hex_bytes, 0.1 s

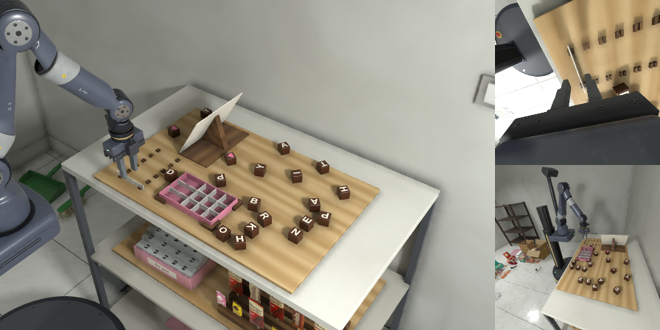R -345 1018 1223, 0 100 0, 64 0 77, 30. Base. Camera 1085, 0 63 77, 100 0 0

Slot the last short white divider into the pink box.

80B7F98027F980B7E1BA0800800800
